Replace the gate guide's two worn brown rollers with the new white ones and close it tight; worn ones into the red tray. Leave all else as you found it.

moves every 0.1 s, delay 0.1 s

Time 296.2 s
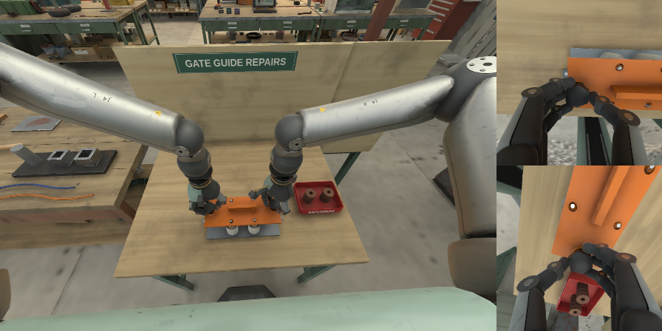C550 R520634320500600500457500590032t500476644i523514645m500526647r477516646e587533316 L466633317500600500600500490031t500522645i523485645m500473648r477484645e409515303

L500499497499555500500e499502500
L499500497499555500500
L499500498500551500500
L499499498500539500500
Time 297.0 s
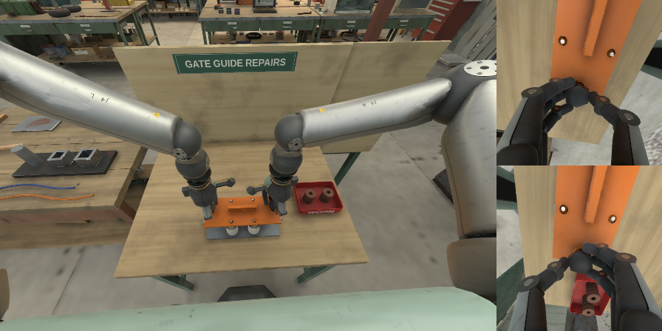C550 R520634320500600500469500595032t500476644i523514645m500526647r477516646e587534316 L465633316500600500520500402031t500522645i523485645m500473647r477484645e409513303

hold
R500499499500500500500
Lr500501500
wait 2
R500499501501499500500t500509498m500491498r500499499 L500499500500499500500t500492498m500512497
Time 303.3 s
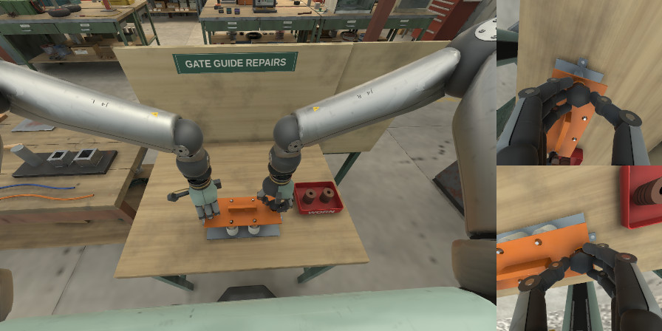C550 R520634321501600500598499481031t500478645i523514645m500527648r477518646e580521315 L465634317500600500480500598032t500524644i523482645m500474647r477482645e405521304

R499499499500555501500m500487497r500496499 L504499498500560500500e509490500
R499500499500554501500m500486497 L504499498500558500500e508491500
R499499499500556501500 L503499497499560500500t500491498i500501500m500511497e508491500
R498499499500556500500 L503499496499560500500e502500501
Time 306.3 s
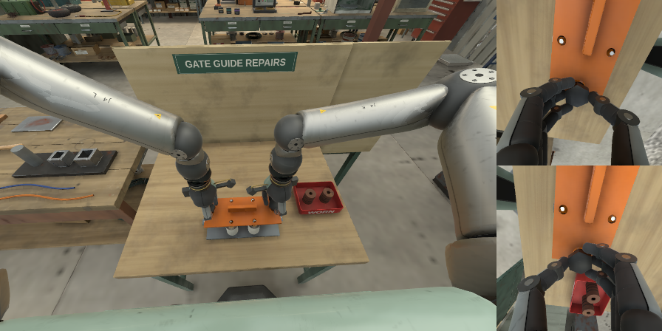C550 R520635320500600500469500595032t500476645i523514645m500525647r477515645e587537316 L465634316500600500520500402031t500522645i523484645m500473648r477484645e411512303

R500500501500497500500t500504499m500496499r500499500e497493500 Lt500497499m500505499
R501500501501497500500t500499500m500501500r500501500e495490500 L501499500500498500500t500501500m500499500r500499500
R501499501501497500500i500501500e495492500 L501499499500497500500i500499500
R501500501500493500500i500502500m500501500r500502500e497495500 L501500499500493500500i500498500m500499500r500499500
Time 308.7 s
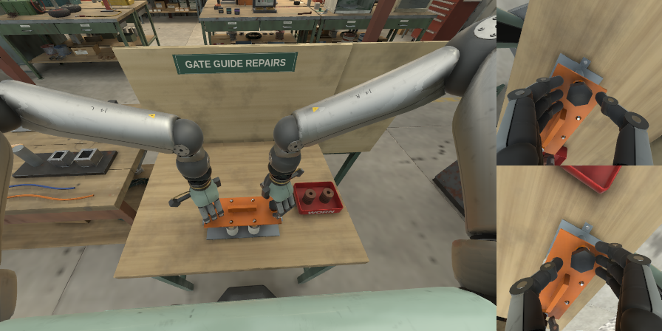C550 R519635322500600500575500434051t500465645i523533647m500533647r477533646e578518315 L465634317500600500434500575050t500535645i523467647m500467647r477467647e400530304

R500499498501445500500 L500499498501446500500
R500499498500445500500e498499500 L500499498501445500500e497507500
R500499497500446500500e504507502 L500500497501445500500e502496500
R501499498500446500500 L500499498501445500500e502494500
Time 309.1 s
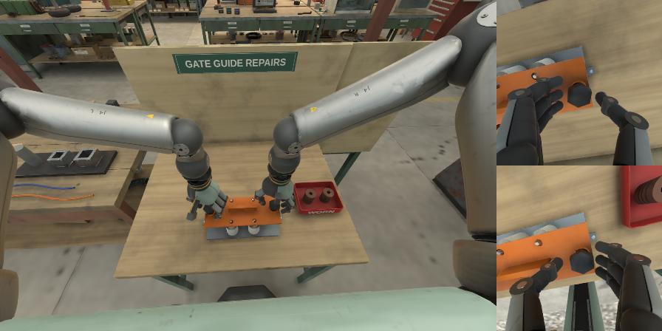C550 R519634321500600500600500500051t500465645i523533647m500533647r477533646e577516314 L465634316500600500401500514050t500535645i523467647m500467647r477467647e399533304

R501500498500449500500 L501499498500449500500
R500499498500460500500e499499500 L501499498500461500500
R500499498500473500500e506508502 L500499499500473500500
R500500499500487500500 L500499499500487500500
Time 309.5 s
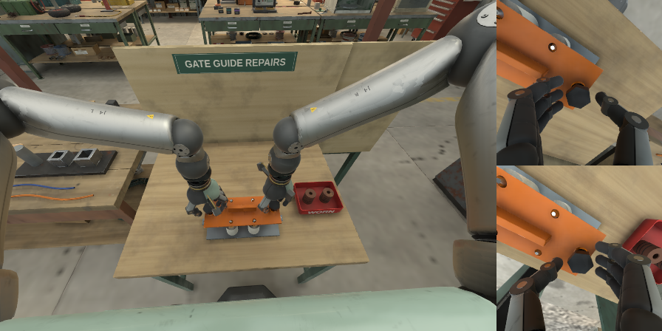C550 R519634321500600500574500567051t500465645i523533647m500533647r477533646e577516314 L465634316500600500418500443050t500535645i523467647m500467647r477467647e399532304

R501500499
hold
hold
hold
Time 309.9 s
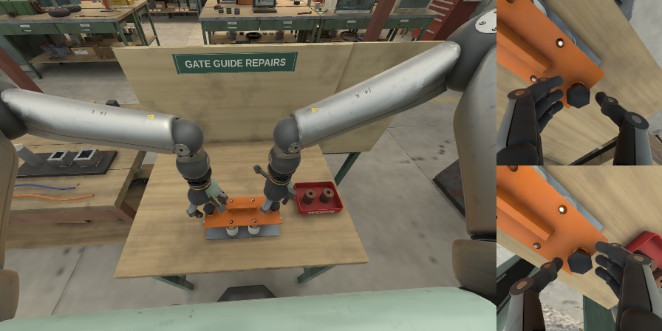C550 R520635321500600500566500575051t500465645i523533647m500533647r477533646e578518315 L465634316500600500425500434050t500535645i523467647m500467647r477467647e399533304

R500499499501493501500t500503500i500497500m500496500r500497500 Lt500497500i500503500m500504500r500504500
R501499498501487501500t500507500i500493500m500493500r500494500 Lt500493500i500507500m500507500r500507500
R501499498500490500500t500510500i500490500m500490500r500490500 L500500499501501500500t500490500i500510500m500510500r500510500
Rt500512500i500489500m500489500r500489500 L500500499501502500500t500488500i500511500m500511500r500511500
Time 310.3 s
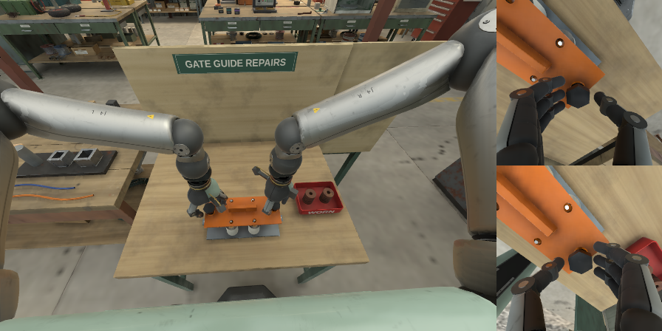C550 R520635321499600500557500582043t500469645i523529647m500529647r477529646e578517314 L465634316500600500425500434042t500531645i523471647m500471647r477472647e399533304

Rt500502499i500499500m500499499r500500501 L500499499500502500500t500498500i500501500m500501500r500501500
Rt500506498i500499499m500496498r500500499 L500499499500503500500t500494498i500501499m500504499r500502499
Rt500514495i500496498m500491497r500496498 L500499499500509500500t500485494i500505498m500509497r500505497
Rt500520492i500491497m500487496r500491497 L499499499500518500500t500479491i500509497m500512496r500510496
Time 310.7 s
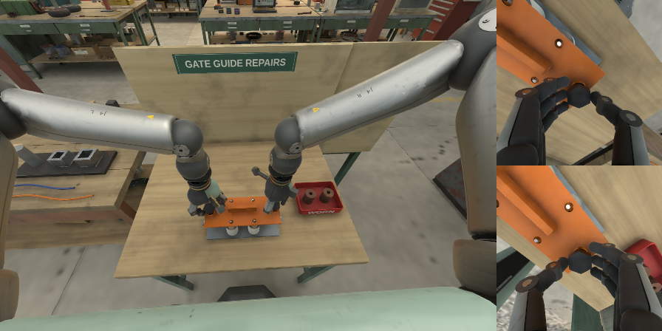C550 R520635321500600500556500583032t500476644i523522646m500526647r477523646e578517314 L465634316500600500420500441032t500524644i523478646m500474647r477479646e399533304

R500499499500502500500 L500499499500533500500t500481492m500513496e502493500
R501499500500505500500t500520492i500491498m500482495r500492498 L501499500500547500500t500479492i500508498m500518495r500509498
R501499501500511500500m500480495r500493499 L501499501499554500500m500520495r500507499
R501499501500519500500m500479495 L502498501499555501500e506491501
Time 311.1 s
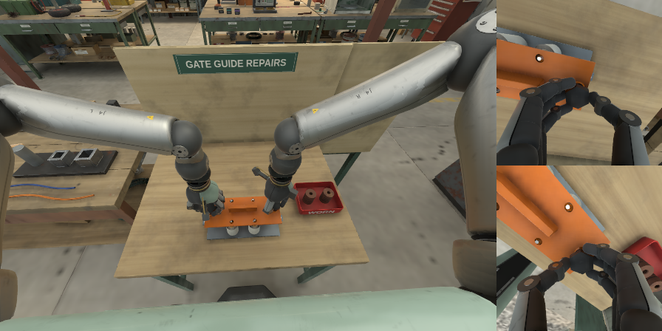C550 R520635320500600500560500580031t500479643i523513643m500527646r477516644e578517315 L465634316500600500401500489031t500522643i523487643m500473647r477484644e400531304

R501498501500534500500t500520493 L502498501500556501500
R501499501500549501500 L503499500500556500500m500520494
R501499501500555501500t500520492m500479494r500495498 L503499500500554500500e505490500
R501499500500557500500 L504498500500555500500
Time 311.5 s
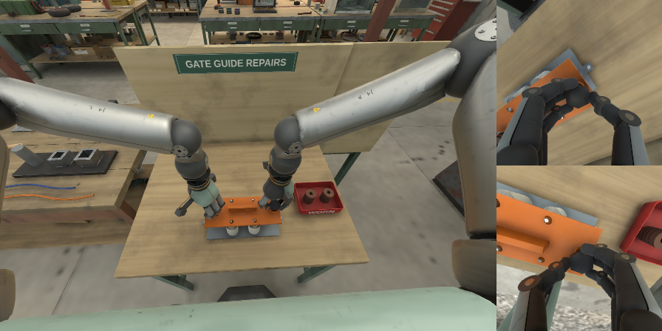C550 R520635321500600500597500525031t500479644i523511643m500527647r477516645e581521315 L465634317501600500432500573031t500522644i523488643m500474647r477485645e401526304

R501499500500557500500t500518493m500479494e503510502 L504498499500556501500
R501499500500557500500 L504499499500555501500
R501499500500557501500t500517493m500480494r500496498e504509501 L504499498500555500500e508490500
R501499499500556501500i500499500 L504498498500555500500
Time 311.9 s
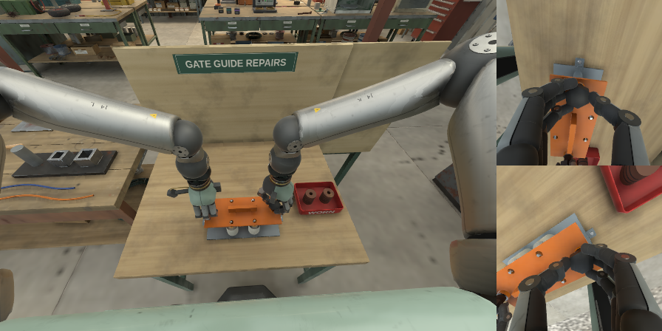C550 R520635321500600500587500451031t500479644i523511643m500527647r477516645e582525316 L465634317500600500498500600031t500522644i523488643m500474647r477485645e403524304

R500499499500557501500t500516494r500496499 L504498498500556500500
R500499499500557501500e504510501 L504498497500556500500t500481493m500519495r500504499
R500499499500556500500 L503498497500554500500
R500499499500556500500 L503499496500554500500e509490500
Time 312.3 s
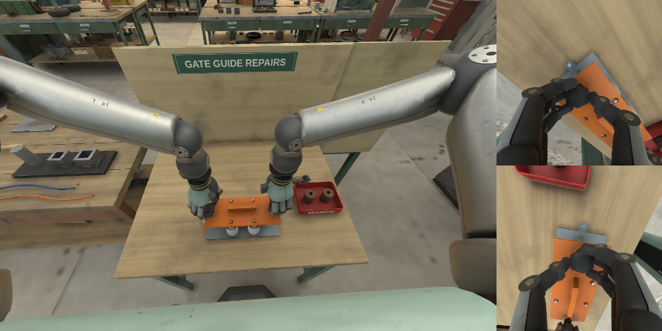C550 R520635321500600500521500402031t500479644i523512643m500527647r477516645e585529316 L465634317500600501573500569031t500521644i523488643m500473647r477485645e405520303

R499499499500557501500 L502499496499556500500t500483493m500520494e510489499
R499499499500556501500e503507500 L502498496499555500500t500484494i500501500e506493499
R498499499500557500500 L501499496500556500500e499504501
R498499499500556500500t500515495m500480495 L500499496500555500500t500483494i500503499m500521494r500506498
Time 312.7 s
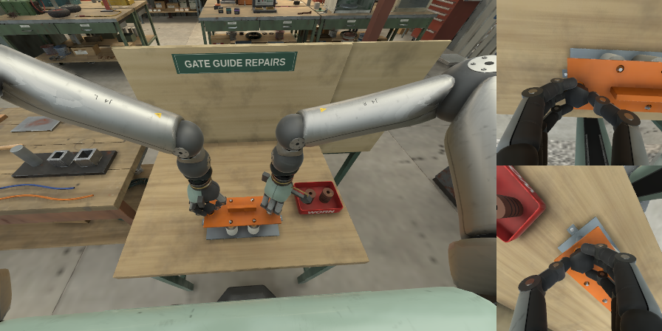C550 R521635321500600500439500420031t500479644i523512643m500527647r477516645e586532316 L465634317500600500600500492031t500521644i523488644m500473647r477484645e408515303

R498499499501556500500e500499500 L500499497499554500500
R498499500501557500500e497495500 L500499497499555500500e498503500
R498499500500557500500i500500499m500481495r500497499 L499499497499555500500
R497499501500556500500t500515495 L499499498499552500500t500484494i500502499r500505498
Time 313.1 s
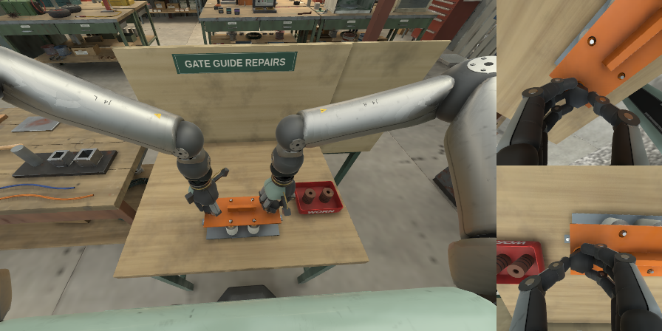C550 R521635321500600500400500494031t500479644i523511643m500527647r477515645e586532316 L466634316500600500561500421031t500521644i523488644m500472647r477485645e408516304

R498499501500556500500t500514495i500501500m500482495r500498499e496498501 L499499499500541500500t500485494
R498499501500557500500m500483495e497491500 L499499499500527500500t500485495i500502500r500504499
R498500501501556500500 L500499499500514500500m500520494r500503499
R498499501501553500500
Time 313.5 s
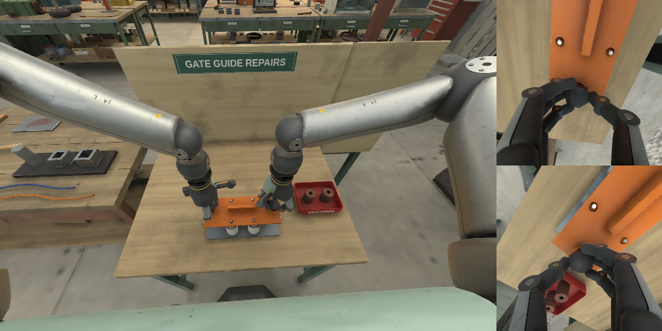C550 R521634321500600500429500570031t500478645i523512643m500526647r477515644e586532317 L465634316500600500515500401031t500522644i523487644m500473647r477486645e409514304

R498499501500543500500e502504501 Lt500485495i500503499m500518496
R498500501500528500500t500516494 Lt500486495r500501500
R498500501501514500500 Lm500519495
hold
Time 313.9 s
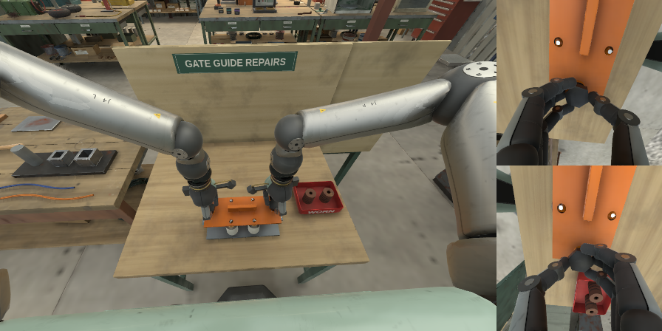C550 R520634320500600500475500597032t500477645i523511643m500526647r477515644e587534317 L465634316500600500514500401032t500522645i523487644m500472648r477486645e409514303

hold
Lt500487496m500518495r500500499
hold
Lt500488496i500502499
R499499501500503500500 Lm500519495
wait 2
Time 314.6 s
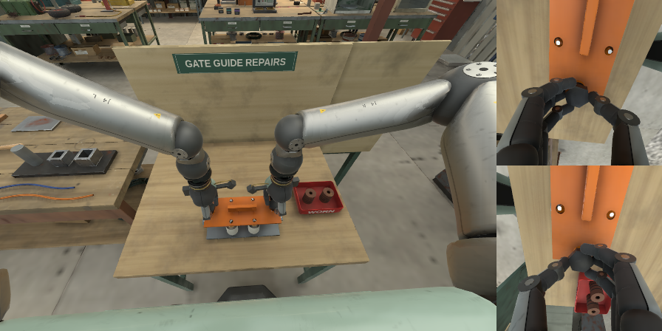C550 R520634320500600500476500597032t500477645i523511643m500527647r477515644e587534317 L465634316500600500513500401032t500522645i523487644m500472648r477486645e409514303

Rt500513496m500486497 L501498500t500490497m500515496
Rt500504499i500501500m500495499r500499500 Lt500497499i500501500m500505499
R499498501t500499500m500501500r500501500 Lt500501500i500499500m500499500
Lr500499500
Rm500501500r500501500 Li500499500m500499500r500498500
R499497500t500500499i500503501m500501500r500502500 L501495500t500501500i500499500
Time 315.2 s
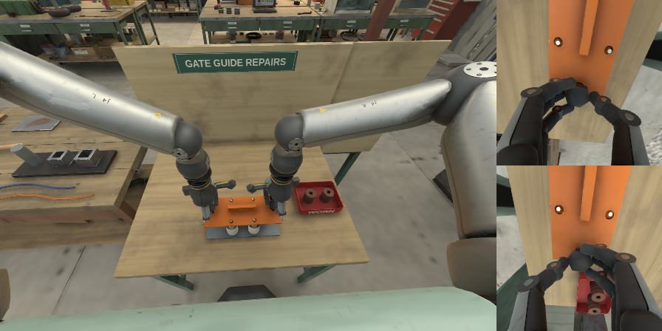C550 R520634320500600500477500597036t500474645i523511643m500528648r477515644e587534316 L466634316500600500513500401035t500524645i523486644m500471648r477486645e410514303

R500484500t500498499i500505500m500503499r500504500 L501482500t500503500i500497500m500497500r500495500
R504469500501496501500t500495499i500514502m500506499r500510501e505472492 L497468500500497500500t500507500i500489501m500494499r500488501
R519462501500482500500t500491500i500518503m500508500r500514502e518463484 L480463499500482500500t500510500i500485502m500493499r500484501
R535463504500466500500t500489500i500519503m500509500r500516502e532468475 L464463499500466500500t500511500i500484502m500492499r500484501
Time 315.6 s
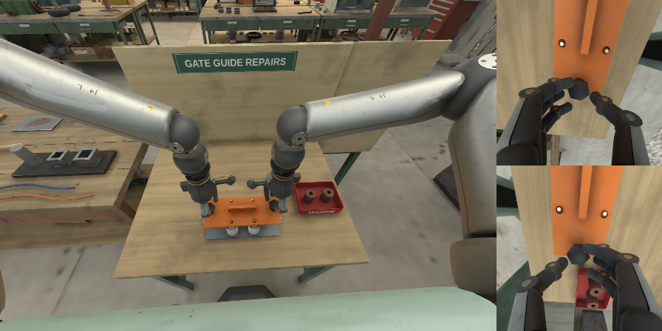C550 R521628321500600501476499597041t500472644i523516643m500531647r477520644e588528314 L465627316500600500514500401041t500527645i523482645m500468648r477481645e407509299

R545468506500456500500t500491501i500514502m500508500r500513502e540476469 L453468501500456500500t500510500i500486501m500493499r500487501
R547475507500454499500i500509501m500504500r500508501e535477467 L452476502500455500500m500496500e452508470
R540482506500461499500m500501500r500504500e526483473 L459483502500462500500m500499500e460513475
R527488504500474499500t500498500m500498500e517494483 L471489501500474500500m500501500
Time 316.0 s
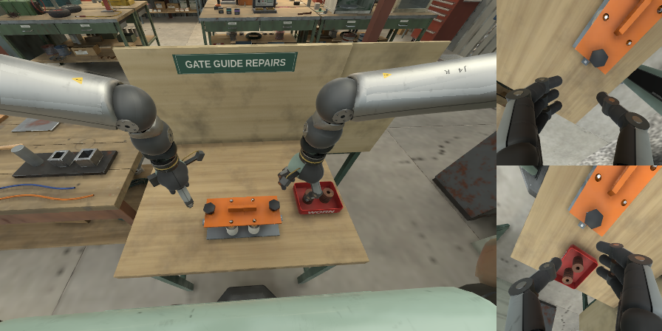C550 R541613324499600501421499561060t500462645i523536647m500540647r477536647e607515299 L444612317501600500572500431061t500538645i523464646m500460647r477463647e384508283

R515494502500486499500e508498492 L485494501500486501500m500502500
Ri500501500e500498499 L497498499m500502500
R501500500500499500500
hold
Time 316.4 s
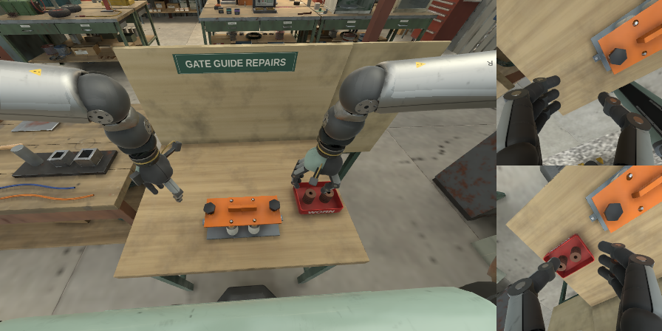C550 R546611325500600500411499546060t500460645i523537647m500538647r477537647e610514296 L439610318500600500584500445061t500539645i523463646m500461647r477463647e381508281

hold
R499499498
hold
R500499499
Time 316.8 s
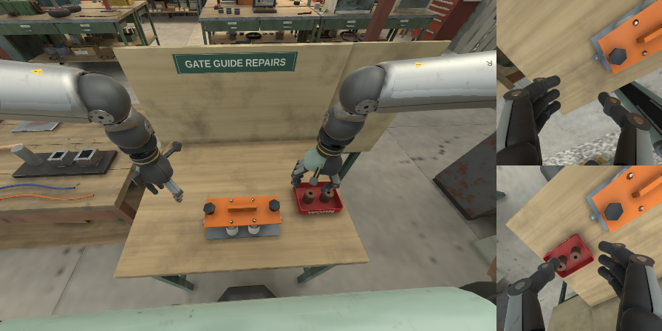C550 R546611325499600500411499545060t500460645i523538647m500538647r477538647e609514296 L439610318500600500583500445060t500540645i523463646m500461647r477463647e381508281

hold
hold
hold
R501499499
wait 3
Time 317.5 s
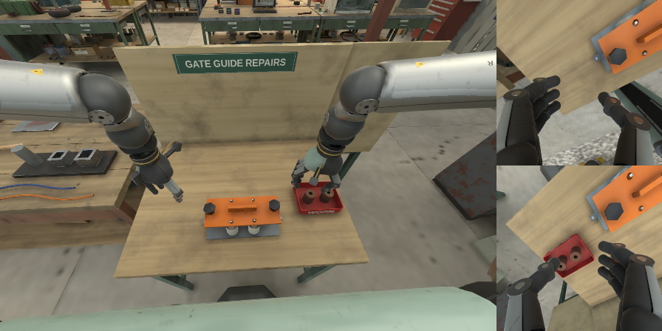C550 R546611325500600500411499545060t500460645i523538647m500538647r477538647e610514296 L439610318500600500583500445060t500540645i523463646m500461647r477463647e381508281

hold
hold
hold
hold
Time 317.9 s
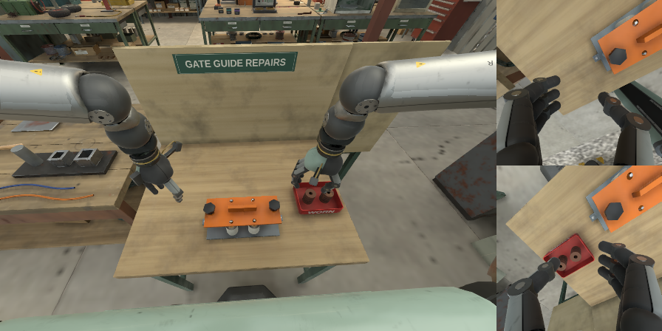C550 R546611325500600500411499545060t500460645i523538647m500538647r477538647e610514296 L439610318500600500583500445060t500540645i523463646m500461647r477463647e381508281

hold
hold
hold
hold
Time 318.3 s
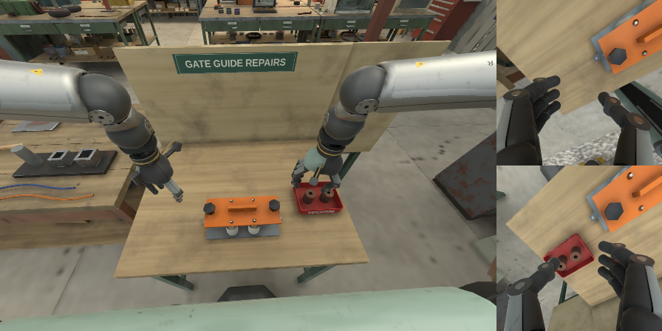C550 R546611325500600500411499545060t500460645i523538647m500538647r477538647e610514296 L439610318500600500583500445060t500540645i523463646m500461647r477463647e381508281

done
